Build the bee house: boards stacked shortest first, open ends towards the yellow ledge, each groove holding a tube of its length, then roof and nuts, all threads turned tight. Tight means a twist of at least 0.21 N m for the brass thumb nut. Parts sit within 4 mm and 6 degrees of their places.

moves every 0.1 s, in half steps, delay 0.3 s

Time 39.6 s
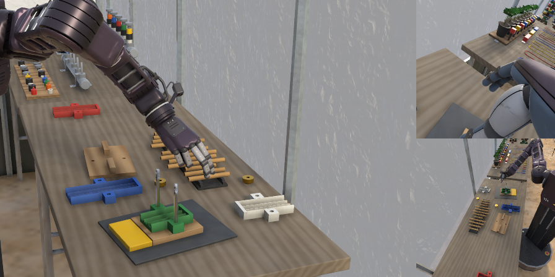C521 R504628560531593517558496419069t513498605i520580606m505581606r492534556l482533550e448547525

hold
hold
hold
hold
hold
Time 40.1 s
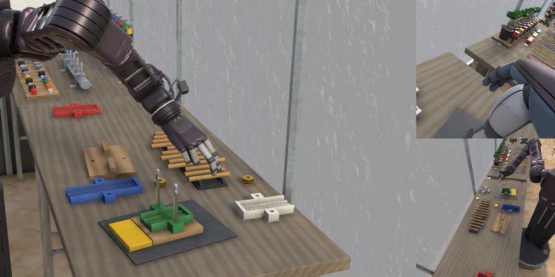C521 R504627560532593518558495419069t513498605i520580606m505581606r492534556l482533550e450547525

hold
Rm500499500
Rt500498500i499502500m499489498
Rt500495499i496506499m499469487
Rt500493499i494507499m499462471
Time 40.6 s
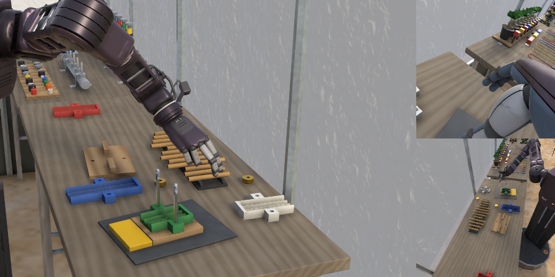C521 R504627560532593518559495419069t513498605i520580606m505581606r492534556l482533550e450547526

Rt500493498i495506498m501469462
Ri497503499m501486471
Rm501496489
R499500503m500499495
hold
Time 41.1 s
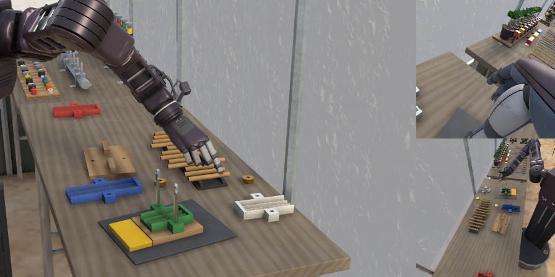C521 R504627560532593518559495419060t513490603i514589604m505537568r492534556l482533550e450547526

Rm500500497
Rt499507502i499496502
R499498512500490500500t499518502i499489502
R499498522500478500500t500517501i500489501
R499498540500462500500t500512500i500487500
R501498553500448500500t500510500i500490500
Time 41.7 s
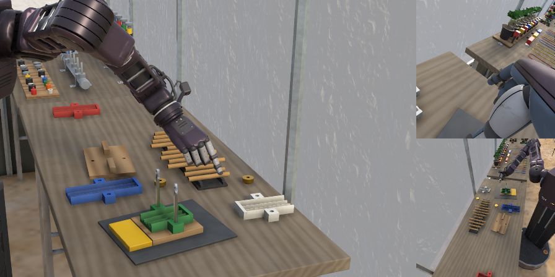C521 R504627561531593518560495420051t512496604i513584605m505537563r492534556l482533550e450547526

R502498565501436502500t500513500i500489500
R503500567501430502500t500513500i500488500
R502500570500430500500i500489500
R503498572500430500500t500500499i500495500
R503498572500430500500t501509498i501489498m500500499r500500499l500500499
